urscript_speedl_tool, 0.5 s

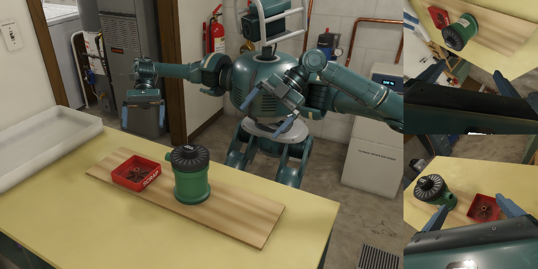R -212 530 950, 1 58 -82, -100 0 -1, 110. L 145 449 806, -67 70 -25, 67 42 -61, 110. Base. Camera 730, -2 52 85, 100 4 0

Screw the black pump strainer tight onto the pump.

halt
